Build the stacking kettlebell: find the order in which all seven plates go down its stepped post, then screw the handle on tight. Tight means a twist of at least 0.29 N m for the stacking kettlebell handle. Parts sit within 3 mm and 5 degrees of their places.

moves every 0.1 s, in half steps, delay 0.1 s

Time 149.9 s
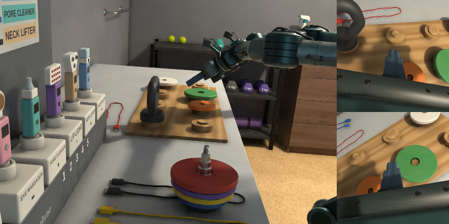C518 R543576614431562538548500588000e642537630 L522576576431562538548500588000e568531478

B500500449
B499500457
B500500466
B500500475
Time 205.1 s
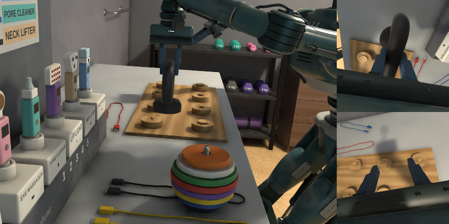C518 R526551650421561494493500600060e630530695 L503553503499600499400499508027e563519461

L530468398
L531470400
L532472397
L531474395
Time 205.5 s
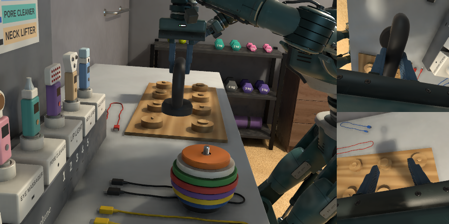C518 R526551650421561494493500600060e630530695 L509548481499600499400500508027e574516449

L531476395
L531480395
L532484397
L531492400
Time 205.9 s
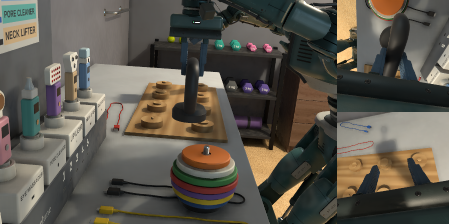C518 R526551650421561494493500600060e630530695 L515544459499600499400500508027e584517441

L530502402
L527510416
L519512437
L512508462
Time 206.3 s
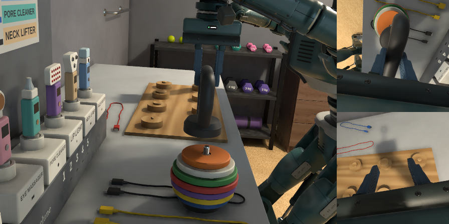C518 R526551650421561494493500600060e630530695 L521546439499600499400499508027e591519435

hold
L502494499
hold
hold
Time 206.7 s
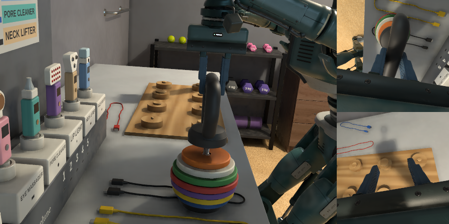C518 R526551650421561495493500600060e630530695 L522548434499600499400499508027e593520434

hold
hold
L502492504
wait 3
L503494501
L503498501
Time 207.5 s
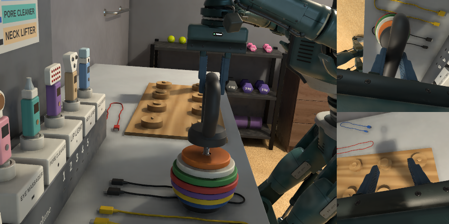C518 R526551650421561494493500600060e630530695 L522547434499600499400499508027e593520434

L504502500
L504504498
L502504499
L503504501
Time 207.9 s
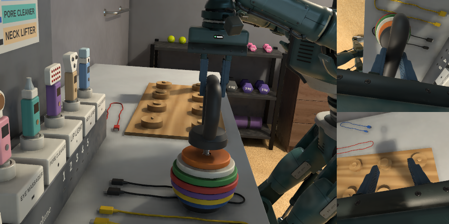C518 R526551650421561494493500600060e630530695 L523549434499600499400499508027e594521434

L503506501498500501500
L503506501
L501506502
L501504502
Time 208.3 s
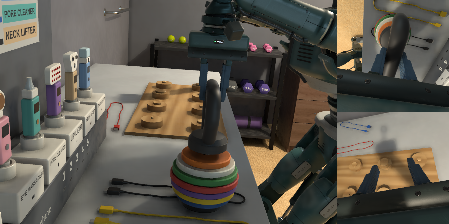C518 R526551650421561494493500600060e630530695 L523551434499600498400499508027e595522433

L501504502
L503504501
L503506503
L503508503
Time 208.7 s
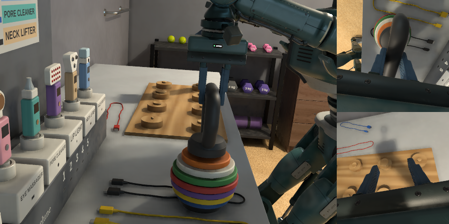C518 R526551650421561494493500600060e630530695 L523553433499600498400499508027e595522433

L503494501
hold
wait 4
L503496503
L503498503500508500500
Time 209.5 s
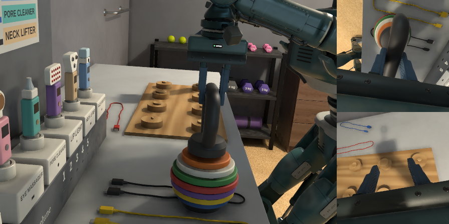C518 R526551650421561495493500600060e630530695 L523553433499600498400499508027e595522433

L503498503499544498500
L503498503499584498500
L503498503498606496500
L503498503498610496500
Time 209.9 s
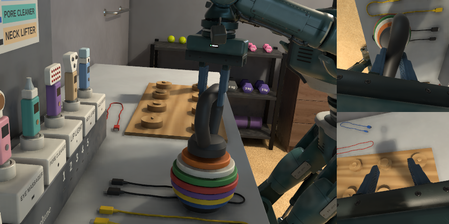C518 R526551650421561494493500600060e630530695 L523553433498600499411499546027e595523433

L503498501498610496500
L503498501498608494500
L503498501498610494500
L503498503496610495500e503496501
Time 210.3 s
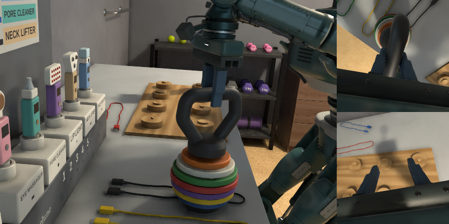C518 R526551650421561494493500600060e630530695 L523553433498600500470500595027e595523433

L503498503497608497500
L502498504497608497500
L502498504497608497500
L502498504497610497500
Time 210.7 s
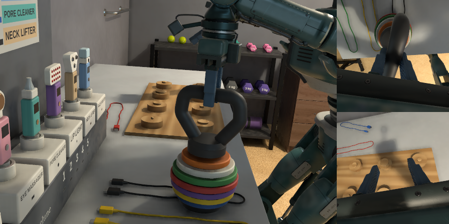C518 R526551650421561494493500600060e630530695 L523553433498600499546501589027e595523433

L502498504497610497500
L502498504497608497500
L502498504498608496500e503496501
L502504504498600496515
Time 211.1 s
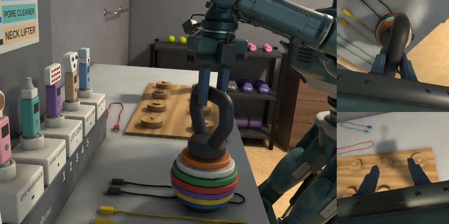C518 R526551650421561494493500600060e630530695 L523553433498600499595502530027e595523433

L503504503497566497500
hold
hold
L502504506499500498500
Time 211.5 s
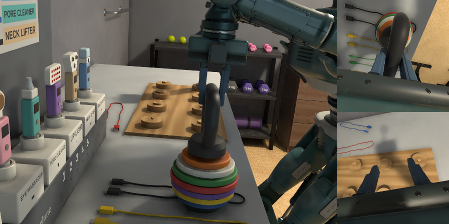C518 R526551650421561494493500600060e630530695 L523553434498600499600502491030e595523433

hold
L501498497
L501480497
L498460501500498500494
